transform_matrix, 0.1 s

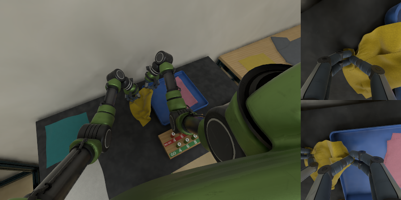R 575 -272 61, 0 0 -100, 0 -100 0, 0, tips 0 -2 140, 12 6 144, -12 5 143. L 574 -132 14, 0 1 -100, -46 -89 -1, 0, tips 0 5 141, 12 -7 144, -12 -7 144. Base. Camera 95 -31 821, 45 -22 -86, -43 -90 0
right matrix: 1.000 -0.001 0.005 0.575 -0.001 -1.000 -0.002 -0.272 0.005 0.002 -1.000 0.061; gripper: 0.000; thumb: 0.000 -0.002 0.140; index: 0.012 0.006 0.144; middle: -0.012 0.005 0.143
left matrix: 0.886 -0.464 0.005 0.574 -0.464 -0.886 0.010 -0.132 0.000 -0.011 -1.000 0.014; gripper: 0.000; thumb: 0.000 0.005 0.141; index: 0.012 -0.007 0.144; middle: -0.012 -0.007 0.144
base: 0.000 0.000 0.000

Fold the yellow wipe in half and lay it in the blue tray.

right matrix: 1.000 0.000 0.005 0.575 0.000 -1.000 -0.002 -0.272 0.005 0.002 -1.000 0.061; thumb: 0.000 0.015 0.130; index: 0.012 -0.010 0.136; middle: -0.012 -0.009 0.136
left matrix: 0.886 -0.464 0.005 0.573 -0.464 -0.886 0.010 -0.132 0.000 -0.011 -1.000 0.014; thumb: 0.000 -0.015 0.130; index: 0.012 0.010 0.135; middle: -0.012 0.010 0.136
